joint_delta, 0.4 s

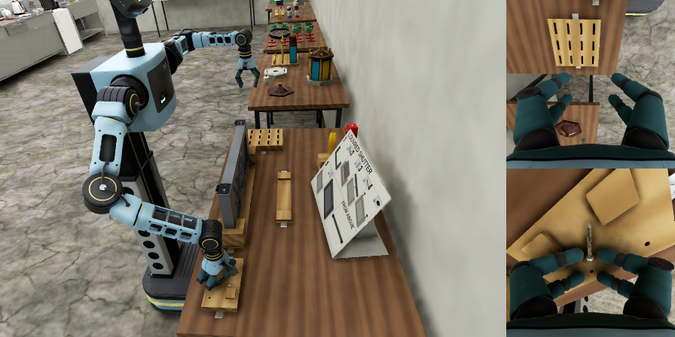R joints -4 62 -27 85 -118 62 -48, 331 -449 18, -5 3 -100, -56 -83 0, 15, tips 19 -16 109, 19 16 109, -19 16 109, -19 -16 109. L joints 109 98 -107 113 88 -92 16, 365 460 329, 1 1 -100, -100 -1 -1, 57, tips 18 36 131, 19 -37 131, -19 -36 131, -19 36 131. Torso joints 800. Base. Camera 562 -1030 892, -11 80 -59, 99 9 -8

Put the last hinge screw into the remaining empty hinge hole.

R505495497494498501497485t500509501i500492501m500492500r500508500 L500499500500500500501501t500501500i500500500m500499500r500500500 B500500500
